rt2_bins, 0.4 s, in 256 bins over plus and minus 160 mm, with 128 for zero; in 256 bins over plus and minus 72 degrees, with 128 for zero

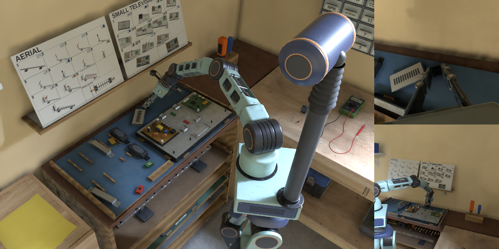R 570 -558 44, 58 -7 -81, -11 -99 0, 29. Base. Camera 173 936 1299, 9 -73 -68, -99 -14 1

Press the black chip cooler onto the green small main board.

0 107 133 163 132 134 117 255 128 128 128
